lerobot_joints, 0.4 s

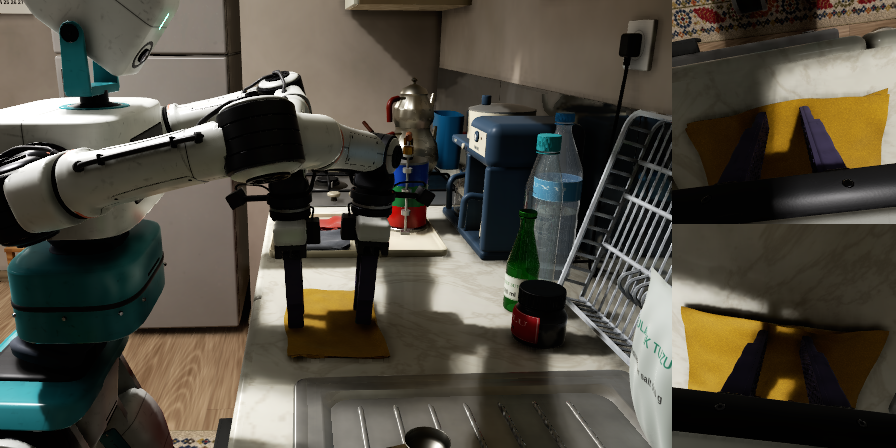R joints 107 15 -111 82 -68 79 62, 482 -55 21, -7 0 -100, -1 -100 0, 40. L joints 105 4 -102 98 102 -77 91, 374 -54 16, 4 0 -100, 1 100 0, 39. Torso joints 333. Base. Camera 389 -973 446, 5 96 -29, 100 -5 0
{"right_j1.pos": 107.1, "right_j2.pos": 15.4, "right_j3.pos": -110.7, "right_j4.pos": 82.2, "right_j5.pos": -67.6, "right_j6.pos": 78.8, "right_j7.pos": 61.6, "right_grip.pos": 32, "left_j1.pos": 105.4, "left_j2.pos": 3.5, "left_j3.pos": -102.1, "left_j4.pos": 98.0, "left_j5.pos": 101.7, "left_j6.pos": -77.1, "left_j7.pos": 91.1, "left_grip.pos": 31, "t1.pos": 333.0, "forward.pos": 0.0, "left.pos": 0.0, "turn_left.pos": 0.0}

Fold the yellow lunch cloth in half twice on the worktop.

{"right_j1.pos": 106.3, "right_j2.pos": 14.5, "right_j3.pos": -110.6, "right_j4.pos": 79.1, "right_j5.pos": -67.5, "right_j6.pos": 79.4, "right_j7.pos": 59.7, "right_grip.pos": 24, "left_j1.pos": 105.4, "left_j2.pos": 3.6, "left_j3.pos": -102.2, "left_j4.pos": 98.2, "left_j5.pos": 101.6, "left_j6.pos": -77.1, "left_j7.pos": 91.2, "left_grip.pos": 31, "t1.pos": 333.0, "forward.pos": 0.0, "left.pos": -0.1, "turn_left.pos": 0.0}
